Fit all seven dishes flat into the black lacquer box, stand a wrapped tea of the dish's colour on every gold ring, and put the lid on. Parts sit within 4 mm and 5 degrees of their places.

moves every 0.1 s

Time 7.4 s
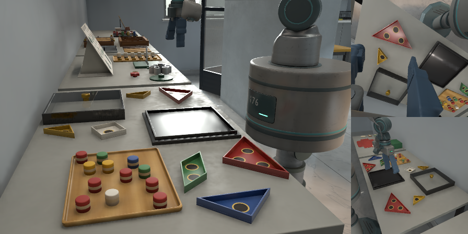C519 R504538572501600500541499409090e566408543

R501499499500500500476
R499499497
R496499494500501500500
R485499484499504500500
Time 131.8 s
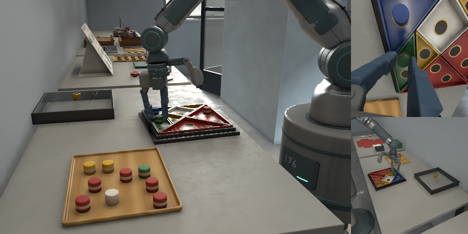C519 R490587501509600499599491490030e555459492

hold
hold
hold
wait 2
R502491499
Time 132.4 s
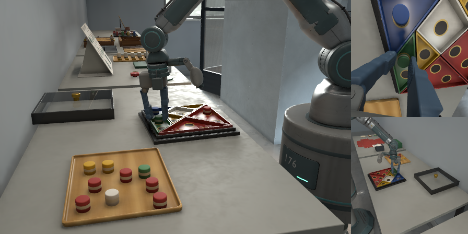C519 R490587501509600499599491490032e555460492

R502483498
R501478492500502501500
R499478483500503500500
R495485466500506500500
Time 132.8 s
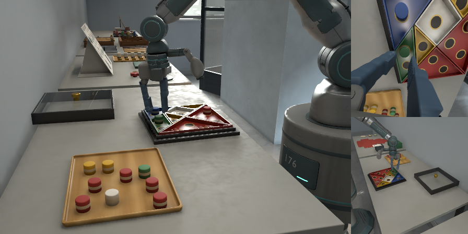C519 R490579496509600499599491487032e559456490

R492494449500510500503
R490499437500512500500
R489499433500513500500
R489498432499513500500
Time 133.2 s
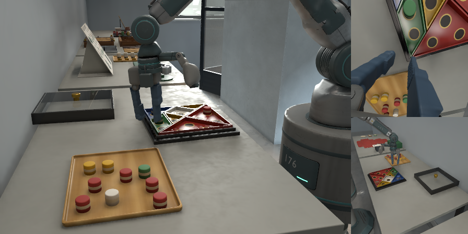C519 R485579469509600498595491469035e557457479

R489498431499513501500
R489499431499513501500
R489499431499513500500
R488499432499513500500
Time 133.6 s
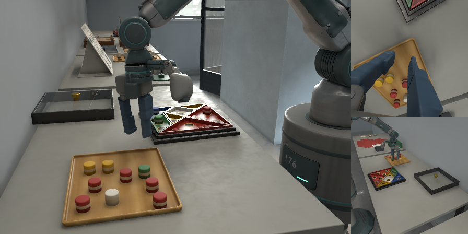C519 R481578440508600497587491451035e554462465

R489499433499513501500
R490499436499513501500
R491499444498511500500
R493503461498507500500
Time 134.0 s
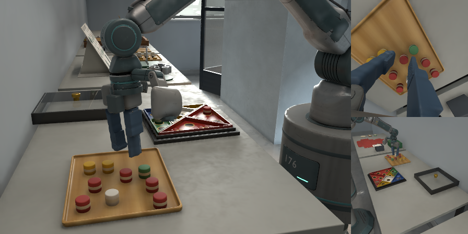C519 R477578417507600496578491438035e550469453

R496506480499504501500
R499509493
R500510498
R501507500
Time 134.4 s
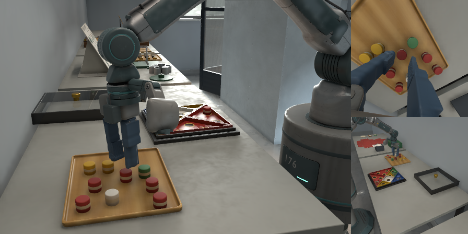C519 R476583411507600495576492435035e549473449

R501502501
R501499501
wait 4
R501498501
hold
R500499501
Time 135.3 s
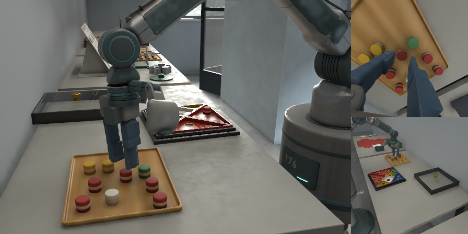C519 R476583411506600494576491435035e548473449

hold
hold
R501502501
R501507502
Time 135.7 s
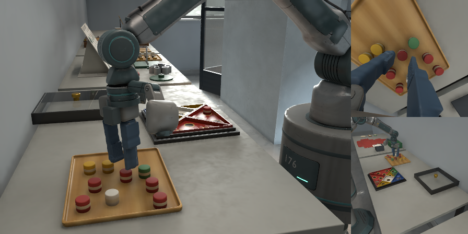C519 R476584411506600494576491435035e548473449

R500512502
R500513502
R500511501
R501508501
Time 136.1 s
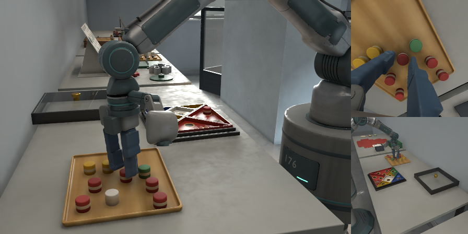C519 R475589412507600495576491435035e546476449

R501504500
hold
R501499500
R501499500500500500486
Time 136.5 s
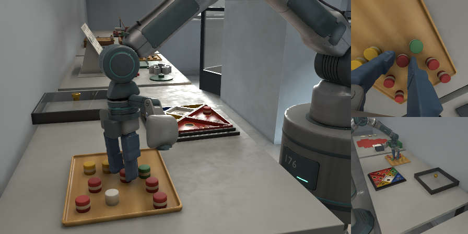C519 R476591412507600495576491435035e546476449

hold
hold
R501498501
hold
hold
R501499500500500500494
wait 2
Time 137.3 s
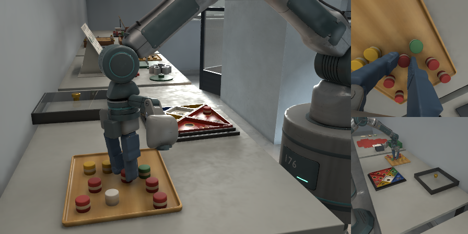C519 R476591412507600495576491435026e546476449

hold
R501492501
R501484501
R503472503
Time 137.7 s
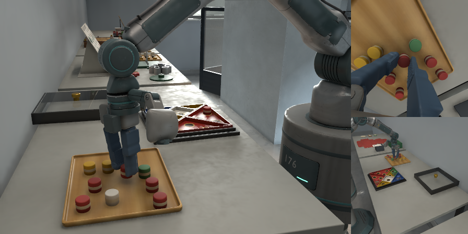C519 R476587412507600495576491435026e547475449

R506464508
R515468521
R525480534
R532491546
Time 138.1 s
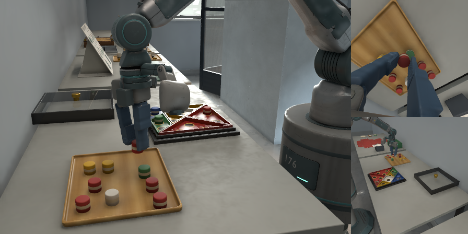C519 R483576423506600494576491435026e554464455

R536497551
R538499554
R538499554
R538499554
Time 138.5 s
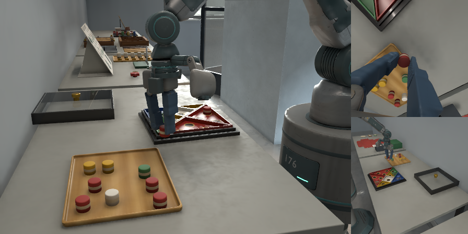C519 R498576446506600494576491435026e565453467

R539500554
R539499555
R538499555
R538499554
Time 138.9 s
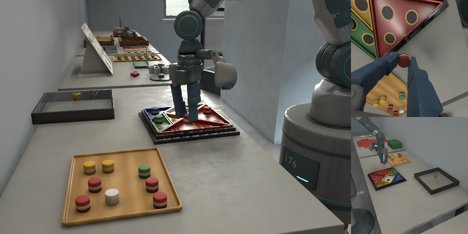C519 R512576466506600493576491435026e576445478

R538499554
R539499554
R538499554
R535499550
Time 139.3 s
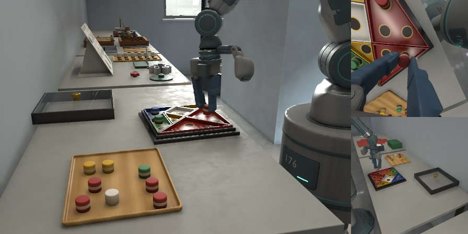C519 R529576492506600493576491435026e587440486

R530500543
R521501528
R511503515
R504506506
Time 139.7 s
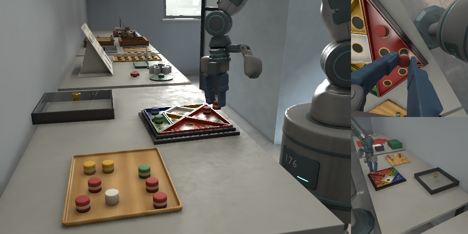C519 R537577502506600494576491435026e591439490

R501509501
hold
R501501500
R501499500
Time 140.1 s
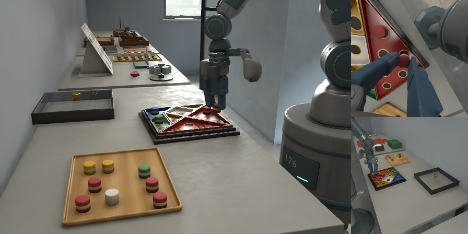C519 R537579503507600494576491435026e589440491

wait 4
R501499499
hold
hold
hold
R501501498
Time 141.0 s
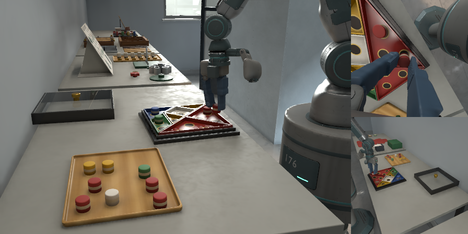C519 R537579503507600494576491435026e589440491

R501505498
R501509498
R501512499
R501512499
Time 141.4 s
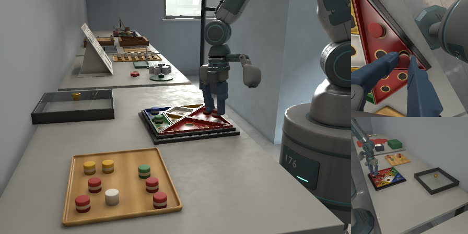C519 R537584502507600494576491435026e585441492

R501511499
R501507500
R502503500
hold
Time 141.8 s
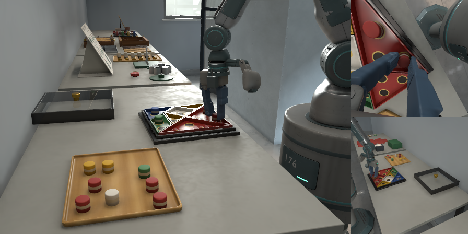C519 R537587502507600494576491435026e582443493

hold
hold
R501499499500500500510
R501499499500500500505
hold
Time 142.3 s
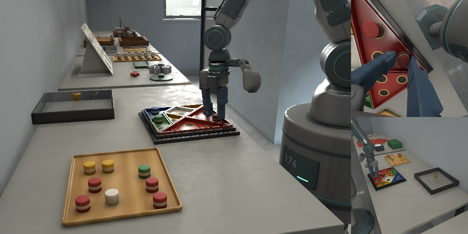C519 R537587502507600494576491435036e582443493

R501499500
hold
hold
hold
hold
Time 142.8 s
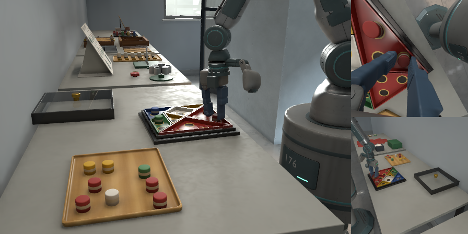C519 R537587502507600494576491435031e582443493

R501492499
R501485498
R499479494
R494478487
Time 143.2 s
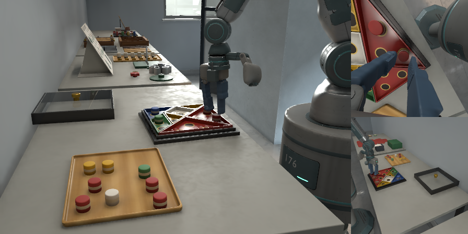C519 R536582501507600494576491435031e586441491

R484485472
R475494458500500500504
R469499448
R467499444
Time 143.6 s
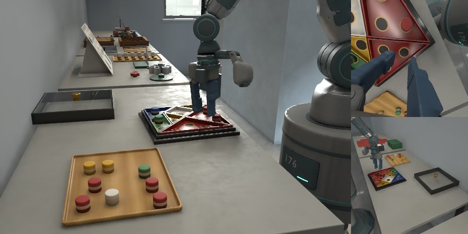C519 R527578485507600495575491435035e584442485

R467499443
R467499443
R466499442
R465499442
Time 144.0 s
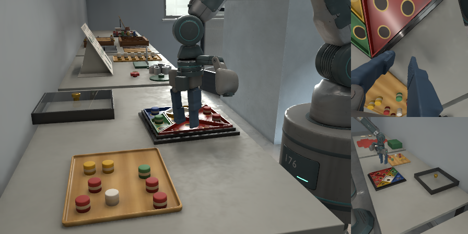C519 R511578458507600496575491435035e574446475

R465499442
R466499443
R466499443
R466500444
